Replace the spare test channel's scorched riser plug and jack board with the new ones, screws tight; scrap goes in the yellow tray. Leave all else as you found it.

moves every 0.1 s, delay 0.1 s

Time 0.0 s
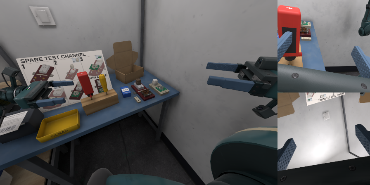C536 R547524315413507550450499413110e601594272 L427550329596507528528503404110e387584249

hold
R500498500 L500499500
R500495500e500495500 L500495500e500495500
R500489500e499490499 L500489500e500489500
R500484500e499484499 L500484500e500483500
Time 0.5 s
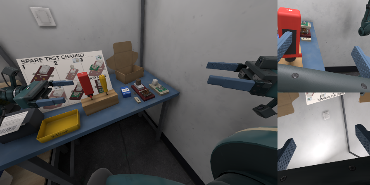C536 R547524315413507550450499413110e601594273 L427550329596506528528503404110e387585249

R500480500e500480500 L500480500e500480500
R500476500e502476502 L500476500e499478501
R500475500e503475503 L500475500e499477501
R500476500e503476502 L500476500e499478501
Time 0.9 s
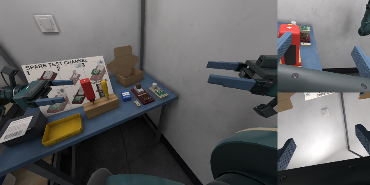C536 R547523315413507550450499413110e601594273 L427549329596506528528503404110e387585249

R500478500e501479500 L500478500e500479500
R500479500e499480500 L500479500e500479500
R500480500e499480500 L500480500e500479500
R500481500e499481499 L500481500e500480500
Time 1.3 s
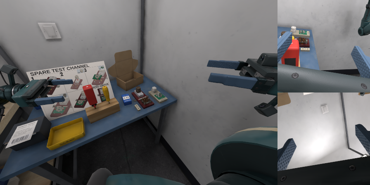C536 R547522315413507550450499413110e602593274 L427549329596507528528503404110e387584250

R500480500e500480499 L500480500e500480500
R500479500e500479500 L500479500e500479500
R500479500e500479500 L500478500e500479500
R500481500e499481499 L500480500e500480500
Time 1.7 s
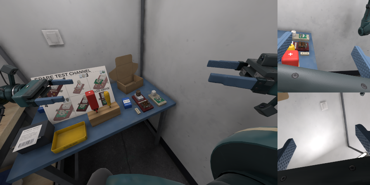C536 R547522315413507550450499413110e602593273 L427549329596507528528503404110e387584249

R500481500e499481500 L500481500e500481500
R500480500e500480500 L500481500e500481500
R500479500e501479500 L500480500e500480500
R500481500e499481499 L500481500e500480500
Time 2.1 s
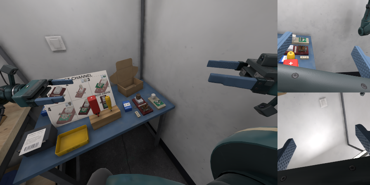C536 R547522315413507550450499413110e602593273 L427549329596507528528503404110e387584249

R500481500e499481500 L500480500e500480500
R500481500e499481500 L500481500e500480500
R500480500e499481500 L500481500e500480500
R500483500e497483498 L500484500e501481499
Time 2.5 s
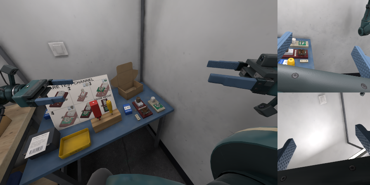C536 R547523315413507550450499413110e602594273 L427549329596507528528503404110e387584249

R500488500e495488496 L500488500e501485498
R500494500e497493498 L500493500e501491499
hold
hold
